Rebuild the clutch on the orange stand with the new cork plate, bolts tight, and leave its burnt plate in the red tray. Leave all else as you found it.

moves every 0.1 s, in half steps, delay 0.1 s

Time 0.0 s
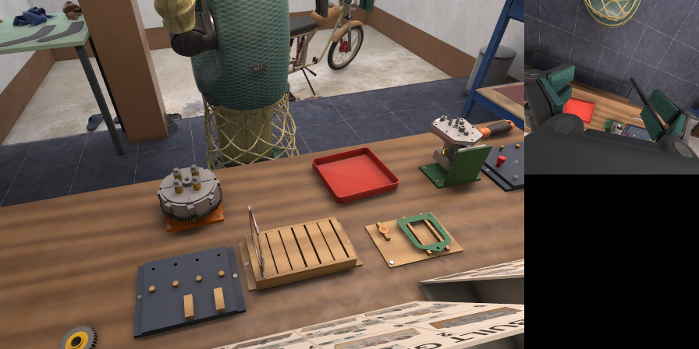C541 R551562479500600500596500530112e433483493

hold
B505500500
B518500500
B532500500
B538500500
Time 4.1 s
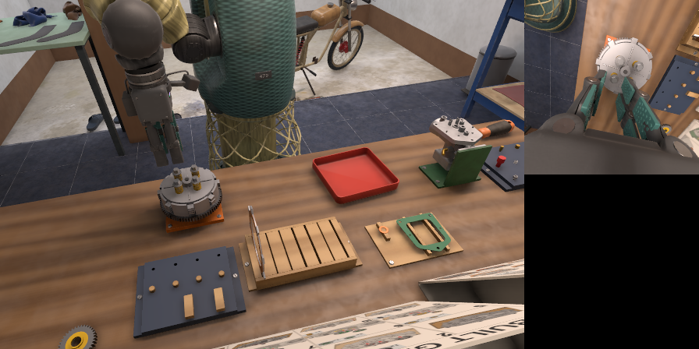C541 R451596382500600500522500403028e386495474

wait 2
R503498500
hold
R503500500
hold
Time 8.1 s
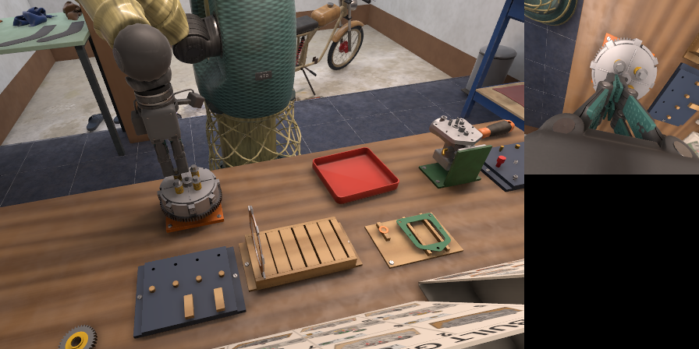C541 R452605381500600500534500406001e387498470

R499498501500434500500
R500498500500432500500
R500498500500432500500
R499498501499430499500
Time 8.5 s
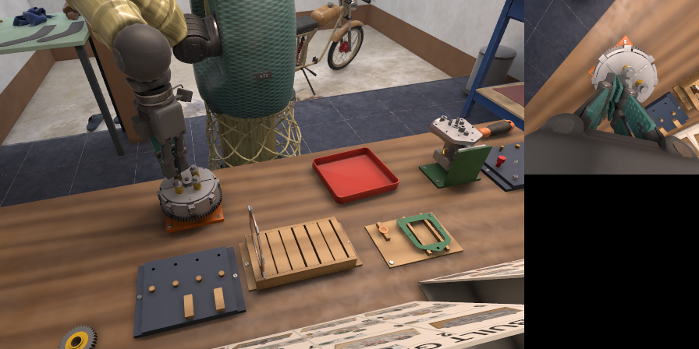C541 R452605381500600500574500433000e380503468

R499498501499430499500
R499498501500430500500
R500498500500430500500
R500498500500430500500
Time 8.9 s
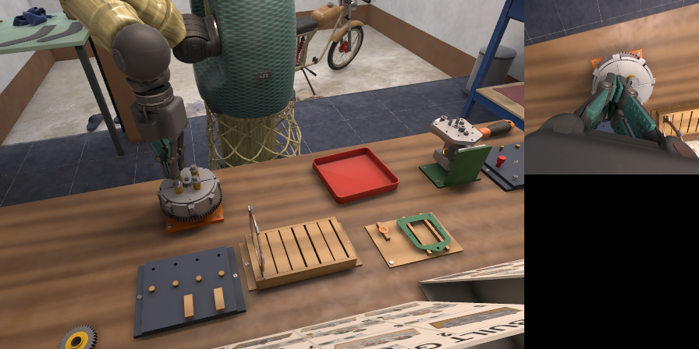C541 R452605381500600500598500480000e374509465

R499498501500430500500
R499498501500430500500
R499498501500430500500
R500498500500432500500
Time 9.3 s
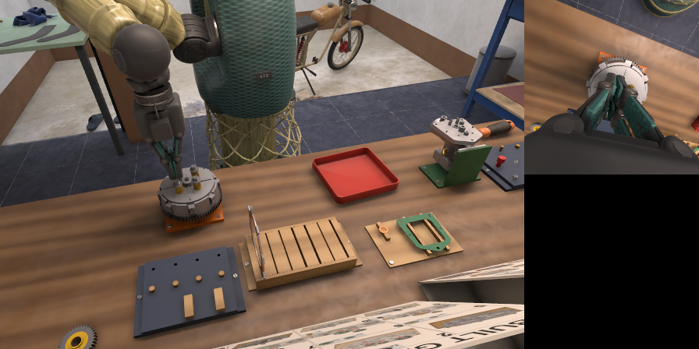C541 R452605381500600500595500532000e369515463

R500498500500432500500
R499498501500430500500
R499498501499430499500
R500498503499430499500
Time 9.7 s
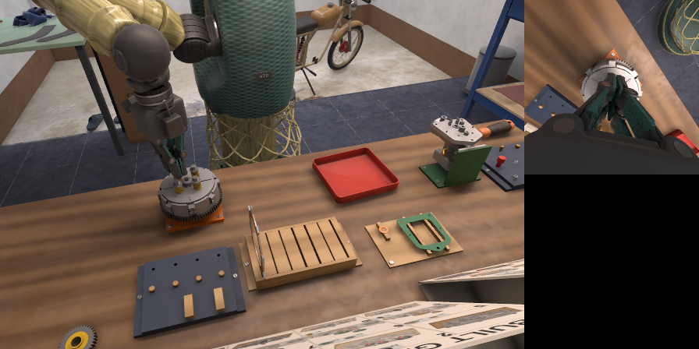C541 R452605381500600500566500575000e366519461

R501498501500430500500
R501498501499432501500
R501498501500432500500
R499498501500430500500
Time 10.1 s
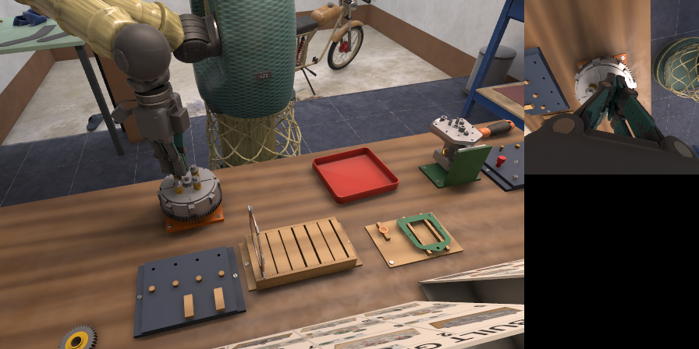C541 R452605381500600500519500598000e363524460

R499498501500430500500
R499498501500432500500
R500498500500432500500
R500498500500430500500
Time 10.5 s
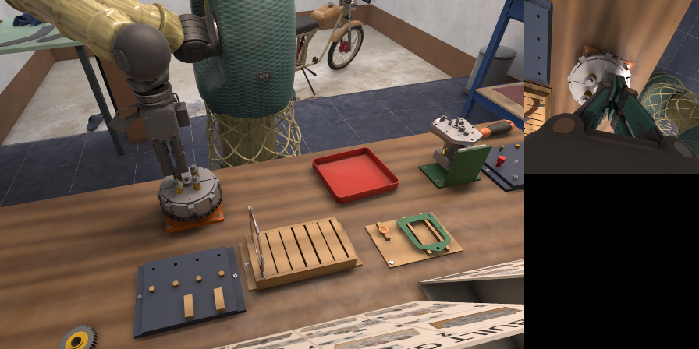C541 R452605381500600500467500595000e361528458

R500498500500430500500
R500498500500430500500
R500498500499432499500
R499498501499432499500
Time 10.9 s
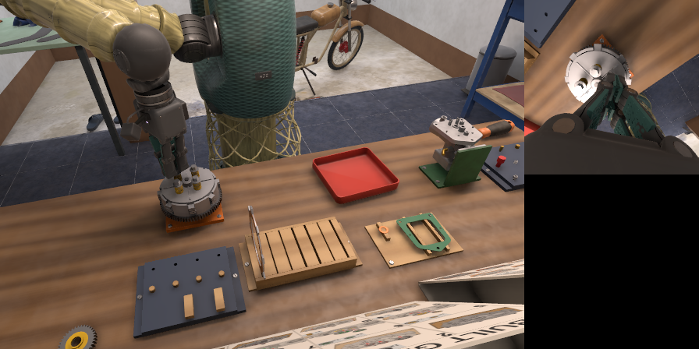C541 R452605381500600500424500565000e359531457

R499498501500430500500
R500498500500430500500
R500498500500430500500
R500498500500432500500
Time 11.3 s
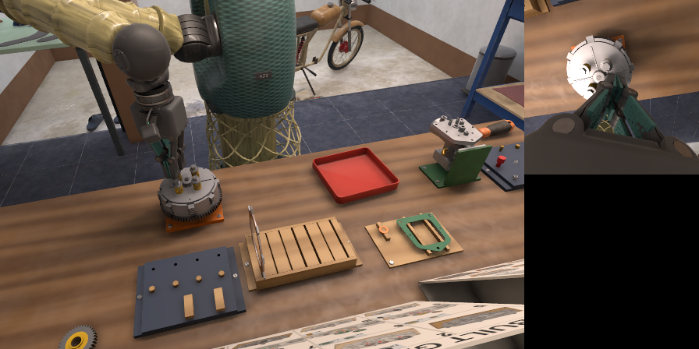C541 R452605381500600500402500519000e358535456

R499498501500434500500
R499498501500446500500
R499498501500460500500
R500498500500480500500
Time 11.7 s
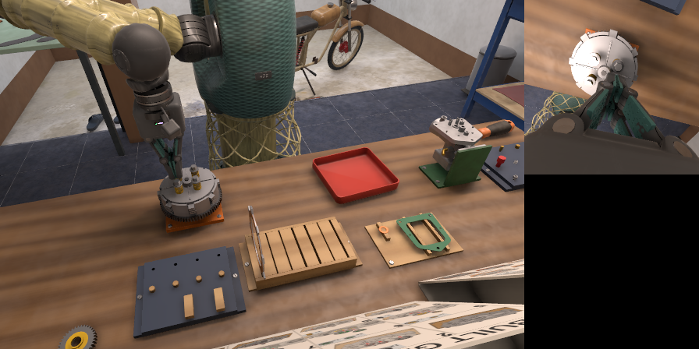C541 R452605381500600500403500474000e357537455

hold
hold
R499498501500500500510
R499498501500500500509
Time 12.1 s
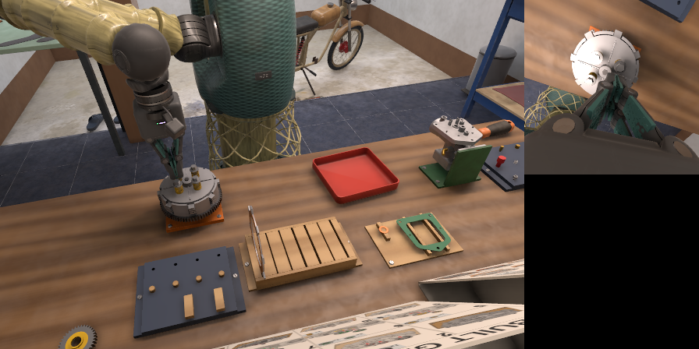C541 R452605381500600500405500468001e357538455

R501500501
hold
R501498501
R500488500
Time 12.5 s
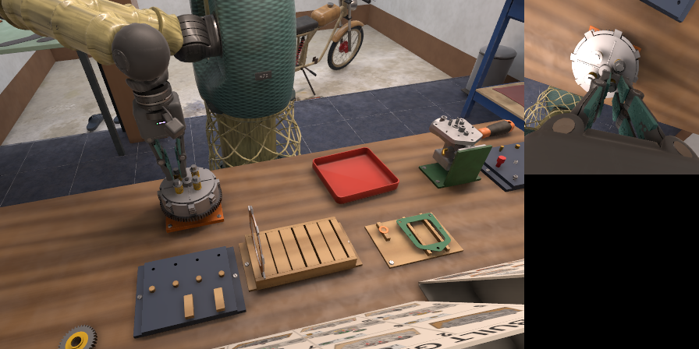C541 R452605381500600500405500468015e357538455

R500482500
R501486501
hold
hold
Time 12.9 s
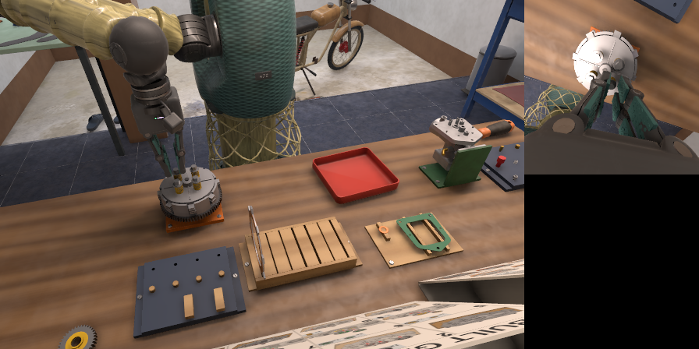C541 R452602381500600500405500469015e357537456

hold
hold
R501500501500516500500
R501500501500536500500e503496500
R501498501499554501500
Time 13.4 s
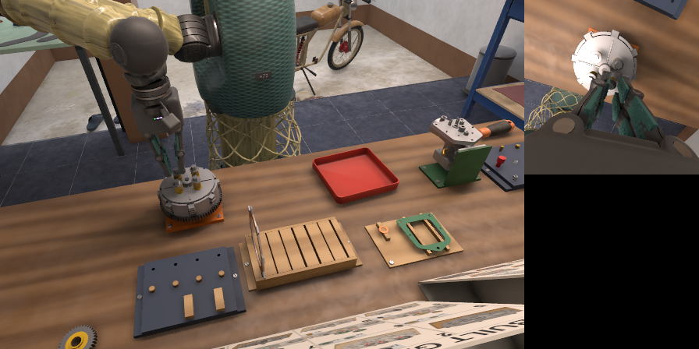C541 R452603381500600500403500477015e357536456

R503498500499570501500
R503498500500588500500e510478507
R501500501500600500500
R500500500500604500500
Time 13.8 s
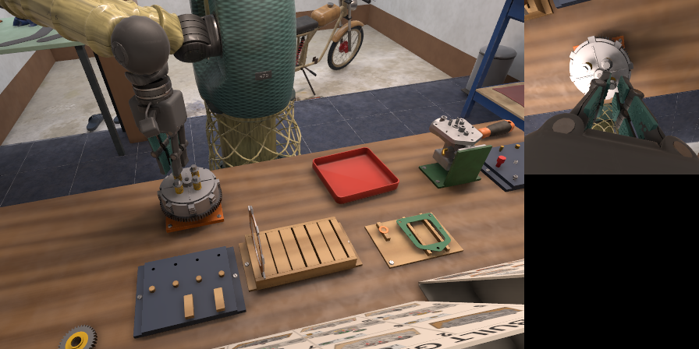C541 R452602381500600499406500534015e358533457

R500498500500604500500e516470510
R501498501501604501500
R501500501500604500500e520466511
R501498501500606500500
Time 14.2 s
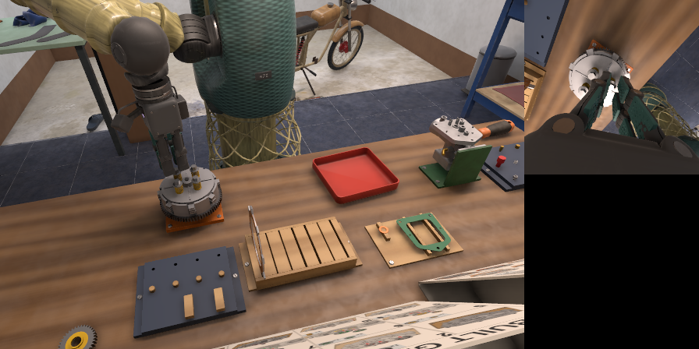C541 R452603381500600500458500591015e362526459

R501498501500608500500e525460514
R503498500501610501500
R501500499501610501500e532458516
R500498500499610501500
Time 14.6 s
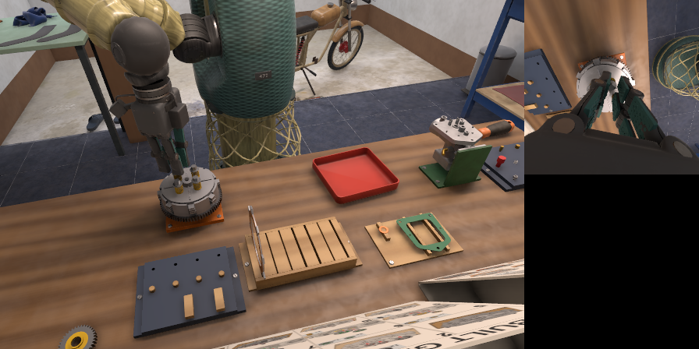C541 R452603381500600500537500593015e367517463

R500498503499612501500e540452520
R501498501500614500500
R503500500500616500500e551448520
R501498499500616500500
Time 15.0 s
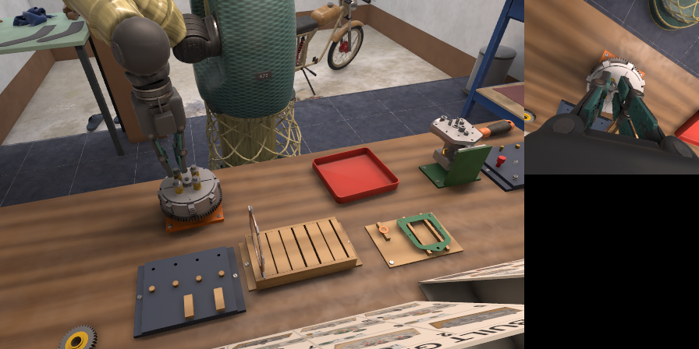C541 R452603381500600500594500533015e376506467

R501498501500616500500e565446523
R501498501500616500500
R501500501500616500500e578450524
R501498501500614500500
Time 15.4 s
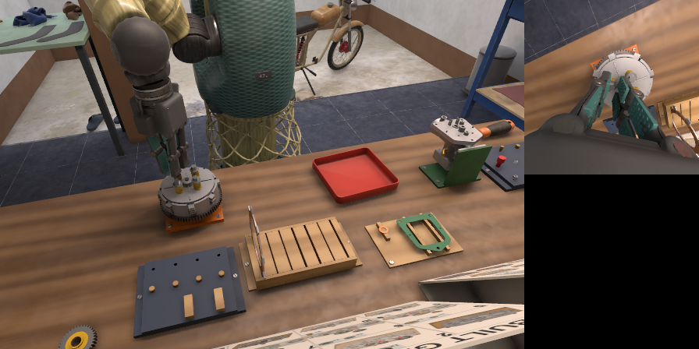C541 R452603381500600500586500449015e390495472

R500498500501614501500e588458523
R500498500501610501500
R501500499500596500500e579470517
R500498500499580501500
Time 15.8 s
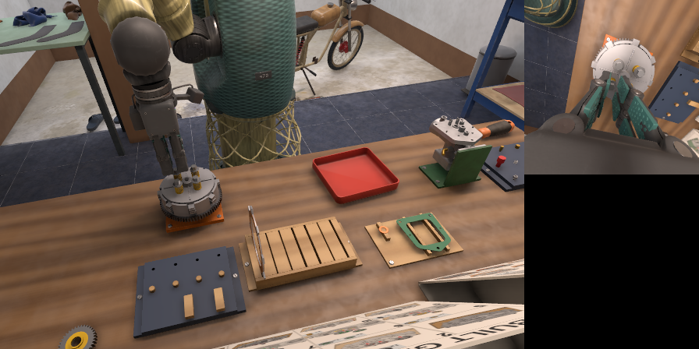C541 R452603381500600500519500402015e409485477

R499498501499558501500e551486511
R501500501500540500500
hold
R500500500500504500500
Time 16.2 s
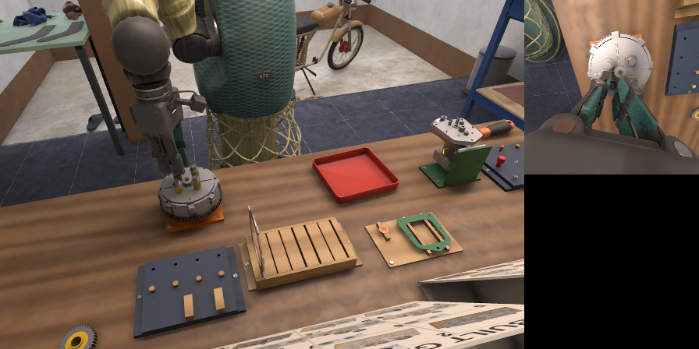C541 R452603381500600500480500402015e421482479

hold
hold
R500502500500496500500
R500504500500494500500
R501508501500494500500
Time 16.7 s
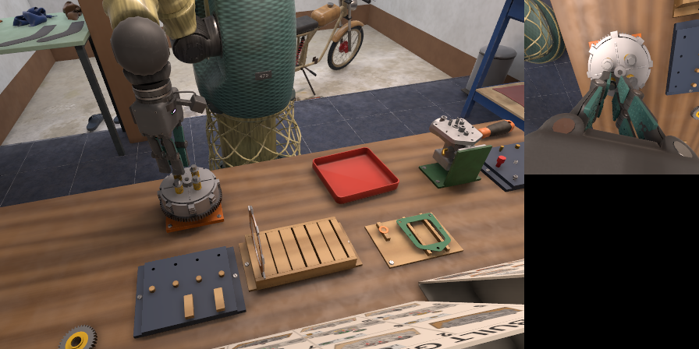C541 R452603381500600500480500402015e421482479

R501512501
hold
hold
R500500500500500500485
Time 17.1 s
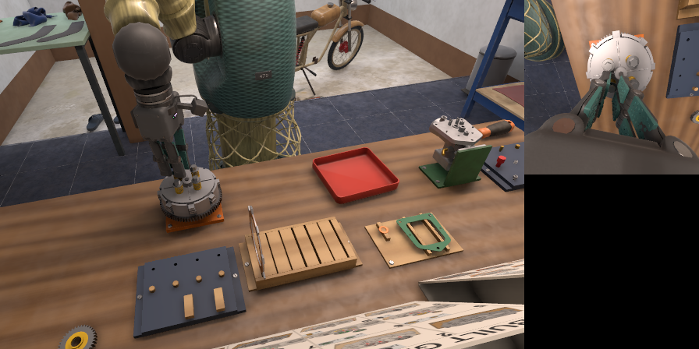C541 R452605381500600500483500401015e421482478

hold
R500500500
hold
hold
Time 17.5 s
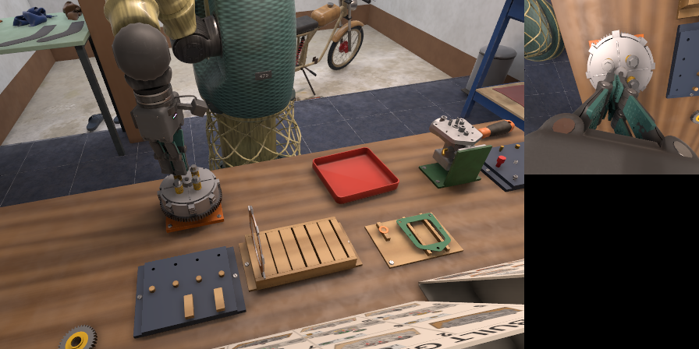C541 R452605381500600500483500401001e420483478

hold
R501498501500484500500
R501498501500466500500
R500498500500446500500e449514491
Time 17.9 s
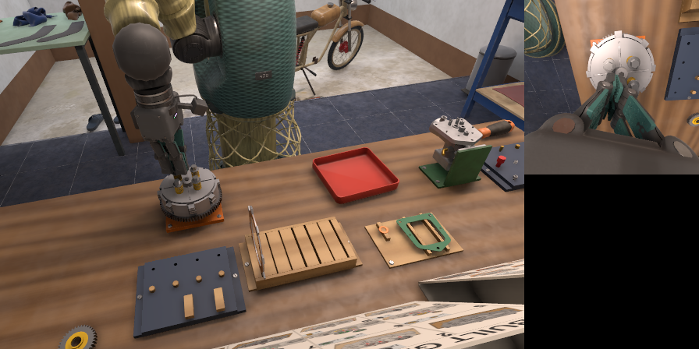C541 R452605381500600500491500400001e420483478

R500498500500428500500
R499498501499408499500e415528483
R500498503499394499500
R501498501501388499500e405546476
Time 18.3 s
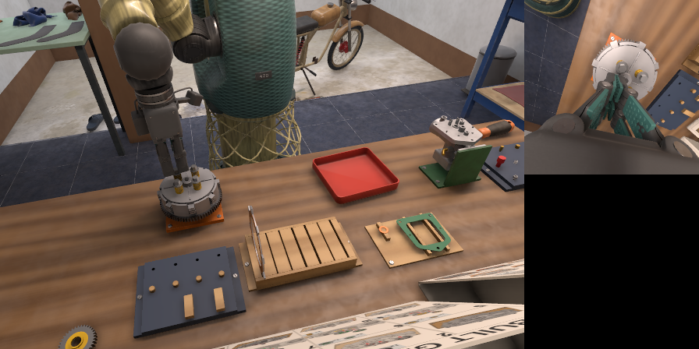C541 R452605381499600499549500413001e407487475

R501498501501386499500
R500498500501386499500e414554476
R501498501500386497500
R501498501501386499500e431556476
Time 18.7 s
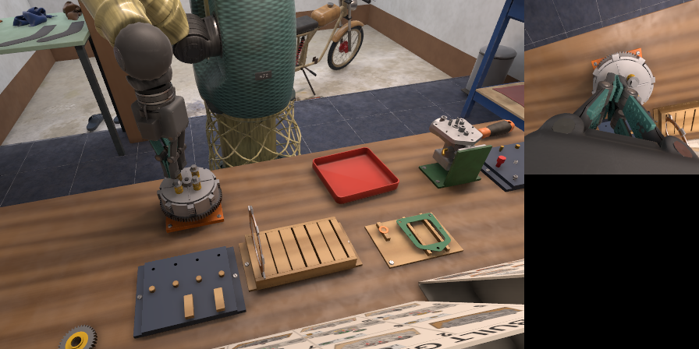C541 R452605381499600500598501480000e388497470

R501498501500386500500
R501498501500386500500e441556477
R501498501500386497500
R500500500500388497500
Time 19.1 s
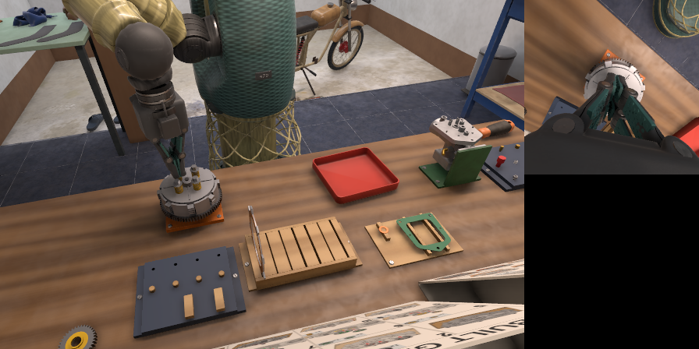C541 R452605382499600500579501562000e375509465

R501498501501392499500e462550482
R501498501500392500500
R500498500500390500500
R501498501499392499500e473544484
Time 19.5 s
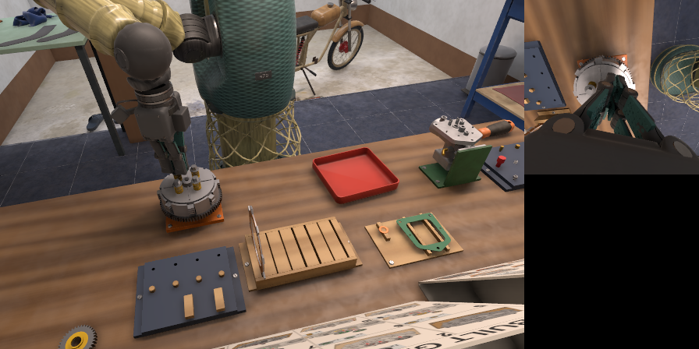C541 R452605381500600500508500600000e366519461

R501498501500392500500
R501498501501392499500
R501498501501394499500e480536489
R501498501500396500500
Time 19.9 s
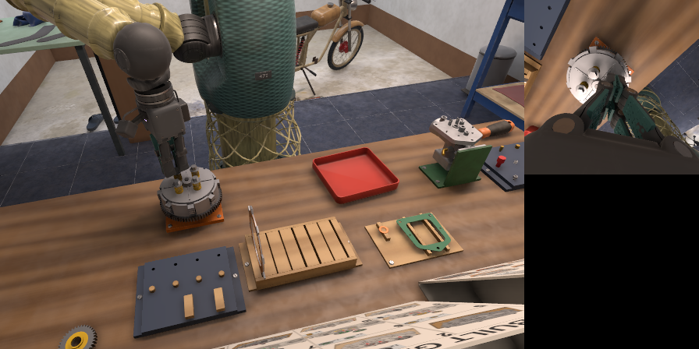C541 R452605381499600500433500574000e361527458

R501498501499396499500e483534489
R501498501500402500500
R500498500501412499500
R501498501501424499500e490524493
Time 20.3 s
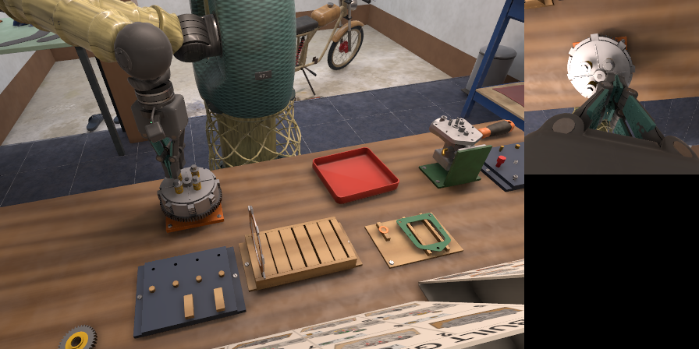C541 R452605381499600500400499508000e358534456

R500498503500444500500
R501498501500464500500
R501498501500482500500
R501498501500494500510
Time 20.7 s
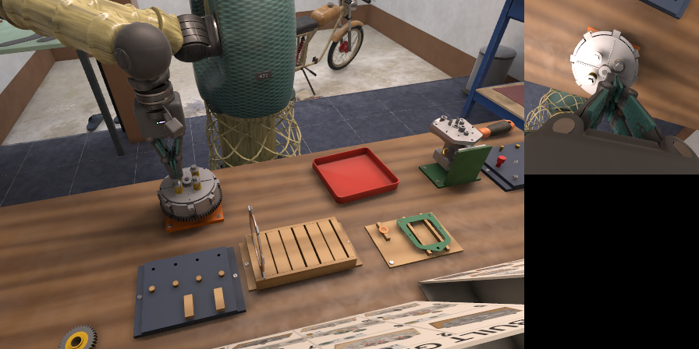C541 R452605381500600500404499471000e357537455

R500498500500500500509
R500500500
hold
R501496501500512500500
